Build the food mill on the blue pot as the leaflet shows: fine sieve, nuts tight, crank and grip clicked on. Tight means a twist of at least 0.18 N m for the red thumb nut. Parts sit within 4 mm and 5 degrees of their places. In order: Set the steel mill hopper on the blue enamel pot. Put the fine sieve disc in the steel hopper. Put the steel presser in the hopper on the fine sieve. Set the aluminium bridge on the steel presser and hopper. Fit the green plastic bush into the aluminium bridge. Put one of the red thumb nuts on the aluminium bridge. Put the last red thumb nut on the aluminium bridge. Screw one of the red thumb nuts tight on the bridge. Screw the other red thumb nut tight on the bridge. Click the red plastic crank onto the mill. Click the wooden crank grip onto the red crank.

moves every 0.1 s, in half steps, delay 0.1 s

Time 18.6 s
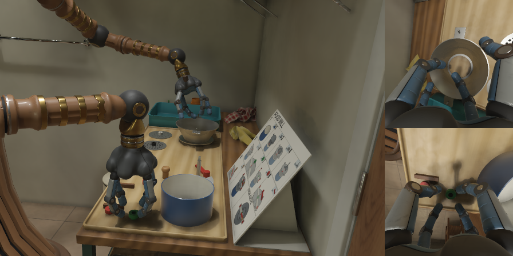C518 R466623446500600500577499436055t500462679i537500679m500537678r463500679e376543394 L512599609539583460431498428164t500603677i523500680m500419683r477500680e385524666

Lt500508497i497500500m500493499r503500500
Lt500507498i497500500m500493499r503500500
Lt500505498i497500500m500493499r503500500
R498500499t500503500i497500500m500498500r503500500 Lt500504499i497500500m500493499r503500500
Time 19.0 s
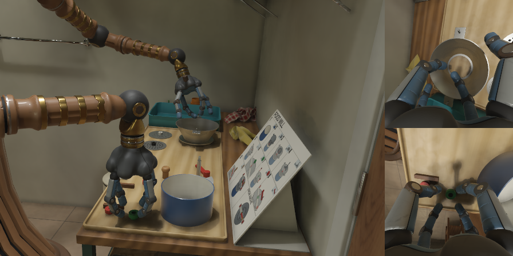C518 R466623446500600500577499436055t500462679i537500679m500537678r463500679e376543394 L512599609539583460431498428183t500614674i520500680m500411681r481500680e385524666

R503512499500492500500t500508500i492500500m500493500r508500500 Lt500504499i497500500m500493499r503500500
R506524502502484501500t500512500i488500500m500489500r512500500 Li496500499m500493498r503500499
R503520502502486501500t500512500i488500500m500489500r512500500e516492506 L498498499t500503499m500493498
R500510500t500511500i489500500m500488500r511500500 Lt500504499m500493498
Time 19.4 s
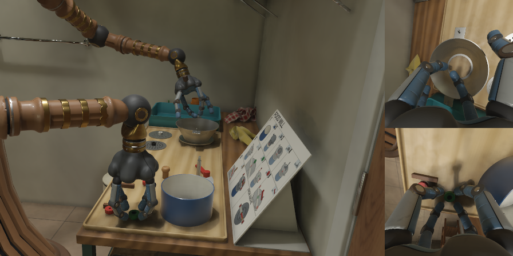C518 R467627447499600500581501441038t500472679i529500679m500530679r471500679e377543394 L512599609539583460431498428195t500618673i516500680m500403680r484500679e385524666

R498504499t500503499i495500498m500496499r505500498 Lm500493498
Rt500506497i491500495m500491496r509500495 Lt500503499m500493498
Rt500508495i486500493m500487493r514500493 Lt500504499m500493498
Rt500509495i486500493m500486493r514500493 Lt500504499m500493498
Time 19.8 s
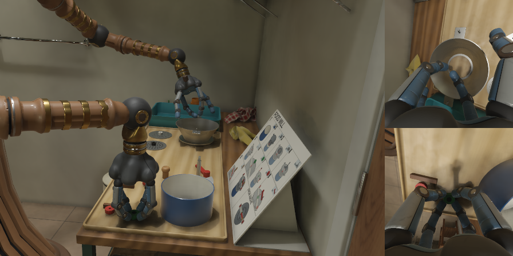C518 R467628447500600500582500442026t500478678i523500678m500523678r477500678e378542395 L512599609539583460431498428195t500623671i515500679m500395678r485500679e385524666

Lt500504498m500493498
R497494498t500508496r514501493 Lt500505497m500493497
R495476504 Lt500505497m500493497
R493460514 Lm500493497
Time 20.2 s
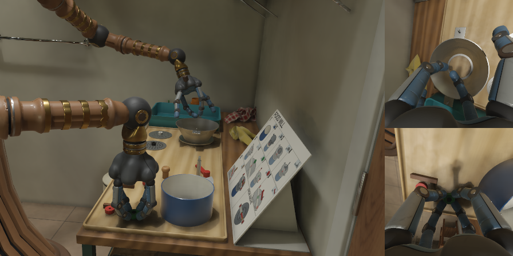C518 R467627447500600500582500442024t500479678i522500678m499523678r478499678e378542394 L512600609539583460431498428195t500629669i515500679m500386675r485500679e386524666

R483464544 Lt500502499m500493497
R473478573e517506521 Lt500502499m500493497
R470498588e519512532 Lt500502499m500493497
R471512586e518518538 Lt500502499m500493497
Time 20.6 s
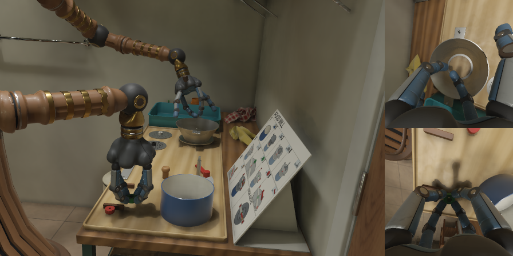C518 R463620459500600500582500442024t500479678i522500678m499523678r478499678e379542396 L512599609539583460431498428195t500632667i515500679m500378671r485500679e385524666

R472520575500500500500e513520538 Lt500502499m500493496
R477520557e509516533 Lt500502499m500493496
R486516536 Lt500502499m500494496
R491514521 Lt500502499
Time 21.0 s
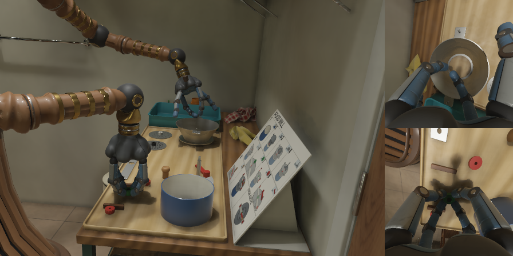C518 R459625474500600500582500442024t500479678i522500678m499523678r478499678e381546403 L512599610539583460431498428195t500635666i515500679m500370667r485500679e386524666

R494514506 Lt500503499m500497499
R497514501 Lt500503498
R498508499 Lt500503498
Ri487499493m502487493r514502493
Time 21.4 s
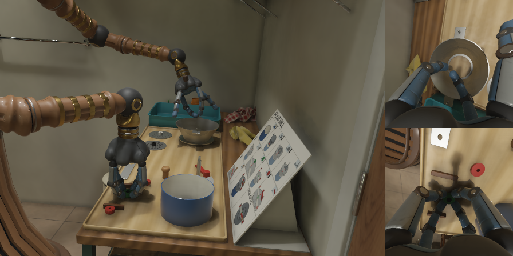C518 R458628475500600500582500442024t500479678i522500678m499523678r478499678e381548405 L512599609539583460431498428195t500638664i515500679m500366665r485500679e386524666

Lm500500499
Lt500501499
Rt500506497i490499495m501491495r510501495 Lt500498501
Rt500502499i497500498m500497498r503500498
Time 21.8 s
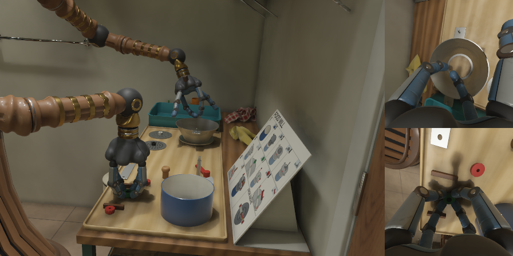C518 R458628475500600500582500442024t500479678i522500678m500523678r478500678e381548405 L512599609539583460431498428195t500640663i515500679m500366665r485500679e386524666

Rt500499500i500501500m500501500r499500500
Rt500499500i501500500m500501500r499500500 Lm500500501
Rt500498500i502500500m500501500r498500500
Rt500498500i502500500m500502500r498500500
Rt500494500i506500500m500506500r493500500 Lm500501500
Rt500492500i508500500m500508500r492500500
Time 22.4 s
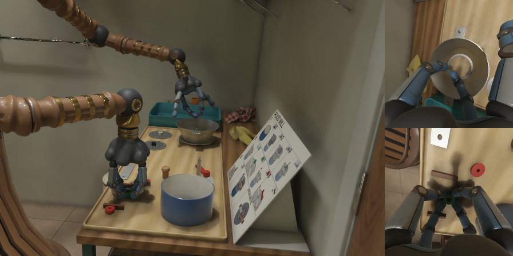C518 R458628475500600500582500442030t500476678i525500678m500526678r475500678e381548405 L512600609539583460431498428195t500638664i515500679m500366665r485500679e386524666

Rt500493501m500506501
Ri504500501r496500501
hold
Rt500499500
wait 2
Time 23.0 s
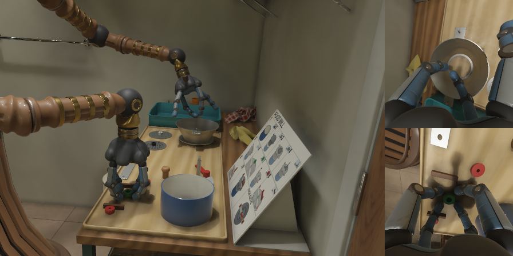C518 R458628475500600500582500442045t500468679i532500679m500532679r467500679e381548405 L512599609539583460431498428195t500638664i515500679m500366665r485500679e386524666

R497496498 L497500498
R498482499 L498508499499500497500
R497468493 L500518500499500494500
R486460467500506500500e489490473 L500526500501500496500
R476462436500514500500e467492456 L498530499501500496500
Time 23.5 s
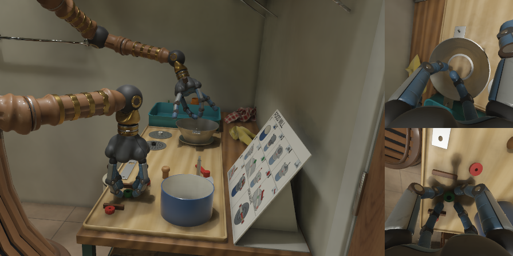C518 R458625475500600500582500442045t500467679i532500679m500532679r467500679e381547404 L512602609540582460431499428195t500638664i515500679m500366665r485500679e385526666

R469472417500516500500e453498452 L496532495
R467486413500516500500e447500457 L497530498
R472506426499514502500e453504469 L497524501
R479520445501512503500e466506482 L498520499
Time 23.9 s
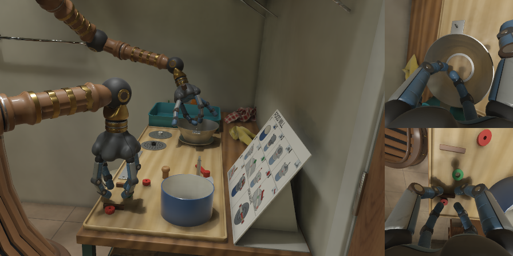C518 R452619459501600500575499434045t500467679i532500679m500532679r467500679e370547393 L513609610541582460430500428195t500638664i515500679m500366665r485500679e384530663

R486522471 L498516499
R494516487499504502500 L498506499
R498510496
hold
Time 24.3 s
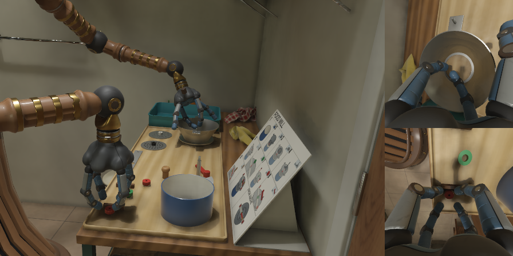C518 R449623452500600500571501429045t500467679i532500679m500532679r467500679e364548391 L513613610541582460431500428195t500638664i515500679m500366665r485500679e384531662

hold
hold
hold
L498498499t500489508m500508506
Lt500473514m500517509
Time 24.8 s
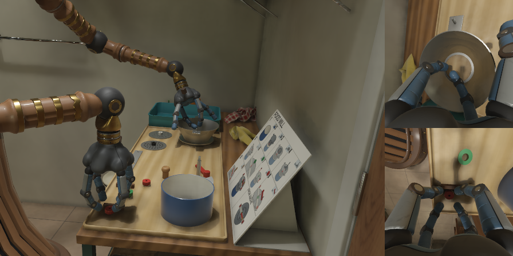C518 R449623451499600500570500429045t500467679i532500679m500532679r467500679e364548391 L513613610542582460431500428195t500638664i515500679m500366665r485500679e384531662

Lt500471515m500518509
Lt500477509m500518508
Lt500481505m500518507
Lt500480504m500519506
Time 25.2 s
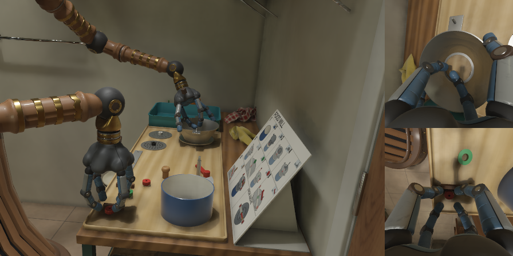C518 R449623451499600500570500429045t500467679i532500679m500532679r467500679e364548391 L513613609541582460430500428195t500610679i515500679m500385675r485500679e384531662

Lt500478504m500519506
Lt500473504
Lt500469504
Lt500465504
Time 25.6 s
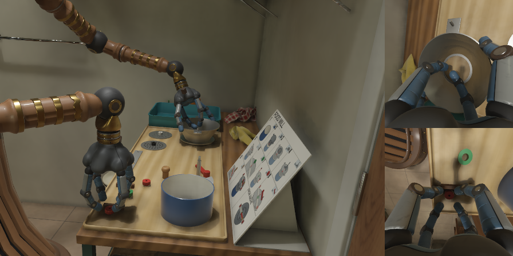C518 R449623451499600500570500429045t500467679i532500679m500532679r467500679e364548391 L513613609541582460431500428195t500601680i515500679m500385675r485500679e384531662

Lt500465503
Lt500465502
hold
hold
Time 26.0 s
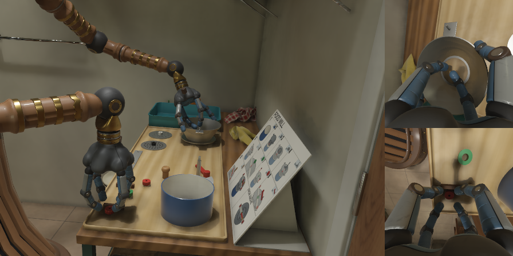C518 R449623451499600500570500429045t500467679i532500679m500532679r467500679e364548391 L513613610541582460431500428194t500589682i515500679m501375671r485500679e384531662

R499500497501500498500t500505500i494500500m500495500r506500500 L496480495500498500500
Rt500511500i488500500m500489500r512500500 L496460485501496503500
Rt500512500i487500500m500488500r513500500 L496450456501492503500t500500495
R498498499t500504500i497500499m500497499r503500499 L495446422499490502500t500509494e515496496
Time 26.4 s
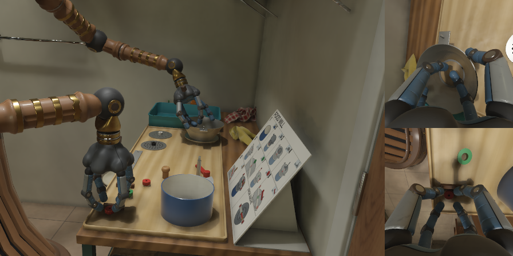C518 R450623451500600500570500429037t500472679i528500679m500529679r472500679e364548391 L512609609542582461432501427144t500564683i515500679m501400680r485500679e384529664

Rt500508496i486500493m500487494r514500493 L490452407502488501500t500508495e521506487
Rt500503500i496500500m500496500r504500500 L493470438t500501499
Rt500506497i490500496m500491496r510500496 L496490478500498500500
Rt500515492i479500487m500479487r521500487
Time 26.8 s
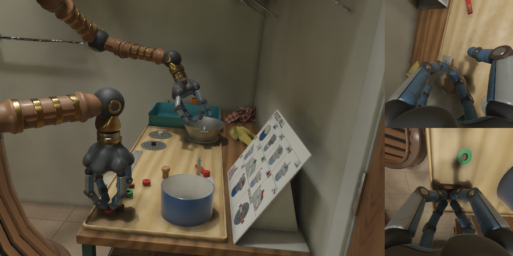C518 R450623451500600500570500429015t500482677i515500676m500517676r484500676e364548391 L511600593544583465437501422146t500572678i515500679m500406682r485500679e387529663

Rt500500502i503500502m500501502r498500502 L497498501500500500500t500508501m500492497
Rt500501500i498500499m500498499r502500499 Lt500509502m500481494
Rt500494504i508500505m500508505r492501505 Lt500525497m500481494
Rt500497502m500504503 Lt500527495m500482493
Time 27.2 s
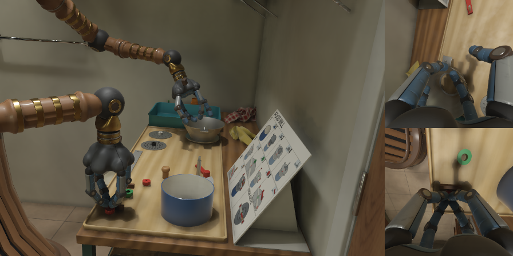C518 R450623451500600500570500429009t500485677i512500676m500514676r488499676e364548391 L511600593544583465437500422160t500578680i515500679m500399680r485500679e387529663

Lt500524495m500482492
Rr498500501 Lt500515497m500482491
Lt500510498m500485492
Lt500509498
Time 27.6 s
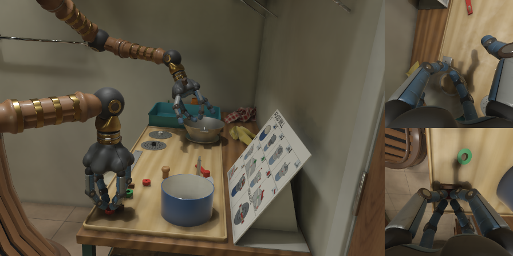C518 R450623451500600500570500429016t500482679i517500679m500518679r482500679e364548391 L511599593544583465437500422195t500608675i515500679m500375670r485500679e387529663

Lt500508498
Lt500508498
Lt500508498
Lt500507498
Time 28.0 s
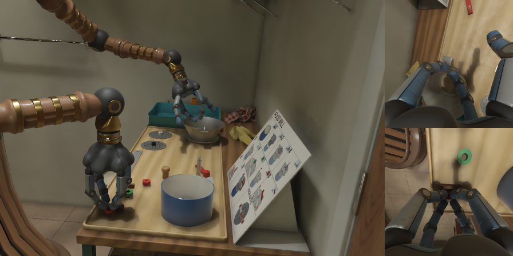C518 R450623451500600500570500429016t500482679i518500679m500518679r482500679e364548391 L511600593544583465437500422195t500618672i515500679m500367666r485500679e387529663

Lt500508497
Lt500508497
Lt500508496
Lt500508496
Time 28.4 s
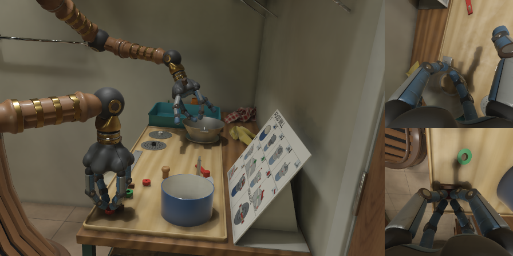C518 R450623451500600500570500429016t500482679i518500679m500518679r482500679e364548391 L511600593544583465437500422195t500629669i515500679m500367666r485500679e387529663

L497498501t500506496
hold
hold
hold
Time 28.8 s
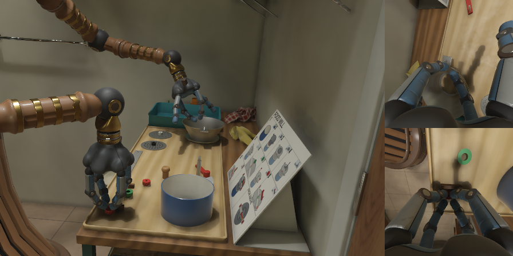C518 R450623451500600500570500429016t500482679i518500679m500518679r482500679e364548391 L511600593544583465437500422195t500637664i515500679m500367666r485500679e387529663

R498500499 L500496507500502500500
R498504499 L503498517
R497506501 L508498524500504500500
R497508501 L511500531500506500500
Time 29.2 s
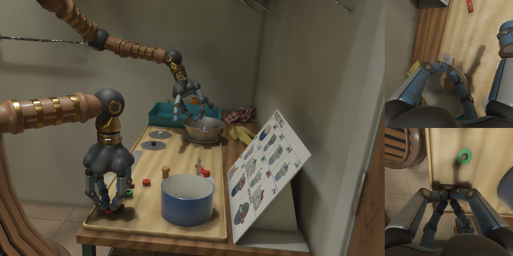C518 R450624451500600500570500429016t500482679i518500679m500518679r482500679e364549391 L512600596543583465436500423195t500638664i515500679m500367666r485500679e387528663

R498508499 L512500532500506500500
R498508499 L511500531500506500500
R499506497 L511498531500506500500
R503504495 L509500533500504500500
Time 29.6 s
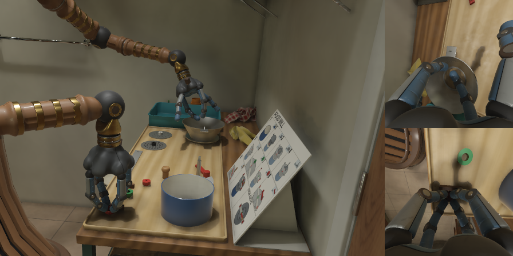C518 R450625451500600500570500429016t500482679i518500679m500518679r483500678e364549392 L515600603541583462433500426195t500638664i515500679m500367666r485500679e388526664

R508504491 L512500532500504500500
R512504489i500501500 L512502532500506500500
R513502487t500501499r499501501 L511502531500506500500
R516502487 L510502528501504498500
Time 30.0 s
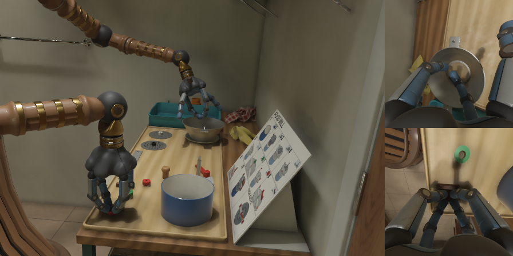C518 R452626450500600500570501429016t500482679i518499679m500518679r483499678e365549392 L518601610540583460430500429195t500638664i515500679m500367666r485500679e390524665

R516502487 L509502526501504498500
R514502486 L506502521500504500500
R514502486 L504502512
R513504487r498502502 L501502506
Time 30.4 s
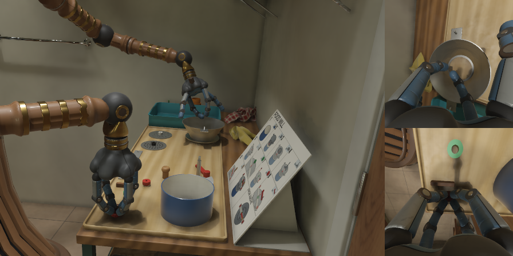C518 R456625448500600500570501429016t500482679i518500679m500518679r483499678e367548392 L520602616538583459427500431195t500638664i515500679m500367666r485500679e392523664

R509504489i500501500
R506502492
R501502496
R496500499r498502501
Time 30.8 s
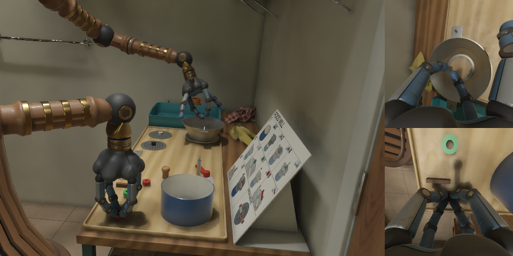C518 R458625446500600500571500429015t500482678i518500679m500518679r483500679e368547392 L520602616539583459428500431195t500638664i515500679m500367666r485500679e392523664

R493494500e505494496
R492484502
R494470501r500499500
R496458499499500497500i500499500r501499499
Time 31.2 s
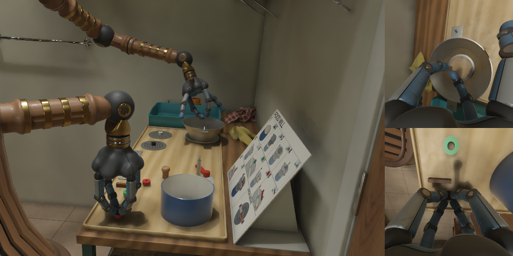C518 R457623447500600500571500429016t500483678i518501679m500518679r481501680e368546391 L520602616539583459428500431195t500638664i515500679m500367666r485500679e392523664

R486444500498500477500e463496473
R472434503496500456500e425494450
R455434506497500447500e412480437
R442444512497500447500e403480440
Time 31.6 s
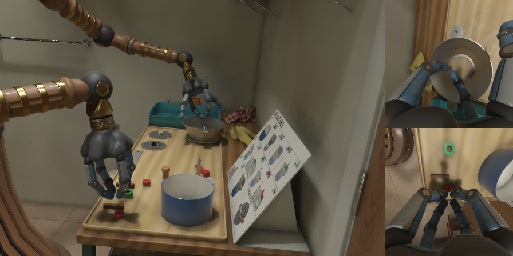C518 R454610447522598498569483429015t500483678i518500679m500518679r483501679e359545385 L521602616538583459427500431195t500638664i515500679m500367666r485500679e392523664

R435458514497500450500e393496462 L498498499
R438470517497500455500e392510481
R451480513498500463500
R466492508499498476500
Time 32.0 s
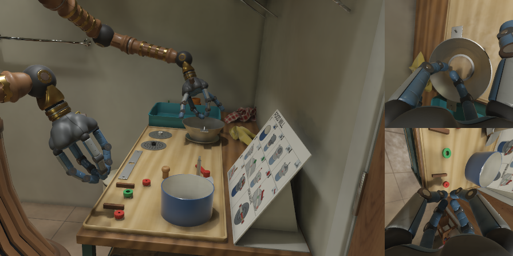C518 R442601451555583496558458430015t500483678i518500679m500518679r483501679e336543376 L520602616539583459428500431195t500638664i515500679m500367666r485500679e392523664

R481500504501498488500
R493502500501500496500
hold
hold
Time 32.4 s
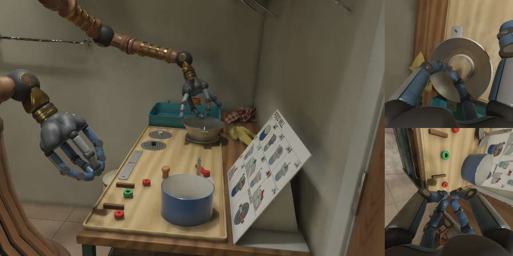C518 R439601451562578496554453430015t500483678i518500679m500518679r483501679e327544375 L520602616539583459428500431195t500638664i515500679m500367666r485500679e392523664

hold
L498516499501502498500
L499536497
L501544496e510526478
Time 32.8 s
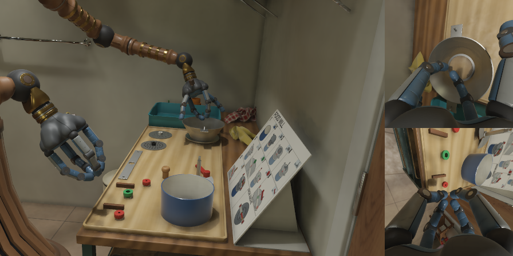C518 R439601451562578496554453430015t500483678i518500679m500518679r483501679e327544375 L521605616539583459427500432195t500638664i515500679m500367666r485500679e393524663

L499540497e509524479
L498528499e507516486
L497514501
hold
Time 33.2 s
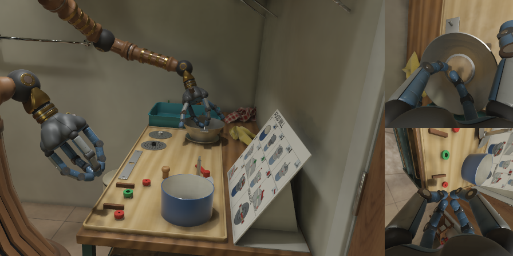C518 R439601451562578496554453430015t500483678i518500679m500518679r483501679e327544375 L521613616538583459427500432195t500638664i515500679m500367666r485500679e394529660

L497498498
hold
hold
Lt500491507m500508505
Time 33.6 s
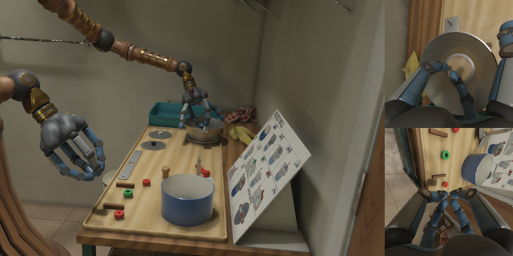C518 R439601451562578496554453430015t500483678i518500679m500518679r483501679e327544375 L521614616539583459427500432195t500638664i515500679m500367666r485500679e393529660

Lt500473515m500518510
Lt500474512m500518509
Lt500482507m500518508
Lt500485502m500519507
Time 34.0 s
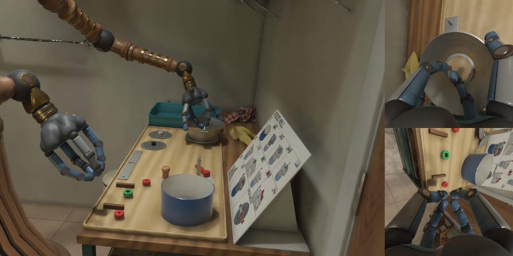C518 R439601451562578496554453430015t500483678i518500679m500518679r483501679e327544375 L521614616539583459427500432195t500613677i515500679m500383674r485500679e393529660

Lt500483502m500519506
Lt500483501m500519505
Lt500478502m499519505
Lt500471503
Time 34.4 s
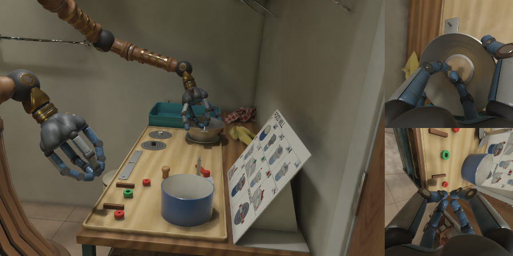C518 R439601451562578496554453430015t500483678i518500679m500518679r483501679e327544375 L521614616539583459427500432195t500605676i515500679m500389677r485500679e393529660

Lt500465503
Lt500468504
Lt500475505
hold
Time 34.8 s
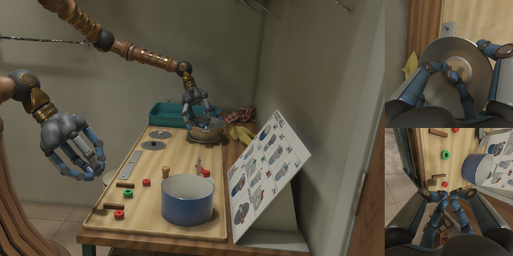C518 R439601451562578496554453430015t500483678i518500679m500518679r483501679e327544375 L521614616538583459427500432194t500594678i515500679m499380672r485500679e393529659

hold
L498494499
L498490499
L498484499
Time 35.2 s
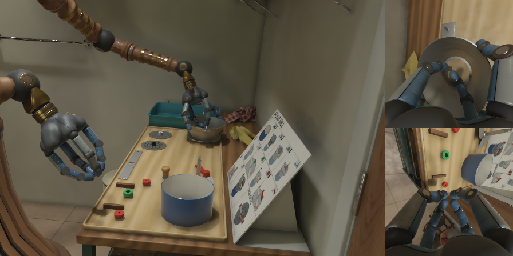C518 R439601451562578496554453430015t500483678i518500679m500518679r483501679e327544375 L521613616538583459427500432195t500594679i515500679m498379672r485500679e394529660

L497476498
L495464497
L495454489
L494450462502496501500
